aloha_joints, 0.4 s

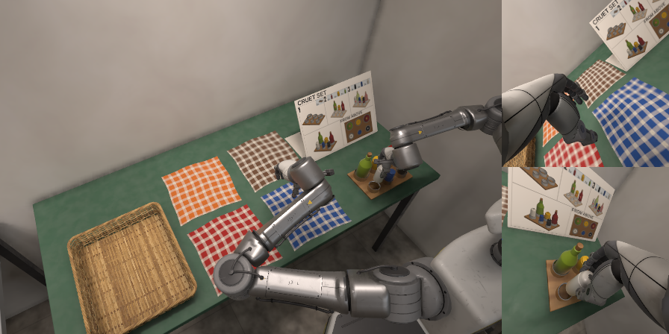R joints 84 49 -78 117 -122 100 -65, 543 -125 143, 0 0 -100, 86 -52 0, 30, tips 15 27 134, 25 73 136, 6 74 136, -11 67 132. L joints 45 70 -36 138 54 -90 68, 562 269 223, 0 0 -100, -100 2 0, 69, tips 12 -8 134, 25 -93 136, 6 -93 135, -11 -95 132. Torso joints 689. Base. Camera -28 629 1165, 59 -21 -78, -36 -93 -1
[0.792, 1.219, -0.625, 2.413, 0.945, -1.565, 1.194, 0.66, 0.012, -0.008, 0.134, 0.025, -0.093, 0.136, 0.006, -0.093, 0.135, -0.011, -0.095, 0.132, 1.474, 0.851, -1.356, 2.046, -2.127, 1.748, -1.129, 0.29, 0.015, 0.027, 0.134, 0.025, 0.073, 0.136, 0.006, 0.074, 0.136, -0.011, 0.067, 0.132, 0.689, 0.000, 0.000, 0.000]

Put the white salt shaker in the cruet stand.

[0.792, 1.220, -0.624, 2.413, 0.946, -1.565, 1.194, 0.67, 0.012, -0.008, 0.134, 0.025, -0.093, 0.136, 0.006, -0.093, 0.135, -0.011, -0.094, 0.132, 1.430, 0.829, -1.389, 2.027, -2.185, 1.718, -1.113, 0.15, 0.016, 0.048, 0.128, 0.024, 0.060, 0.133, 0.007, 0.064, 0.133, -0.011, 0.067, 0.132, 0.689, 0.000, 0.000, 0.000]
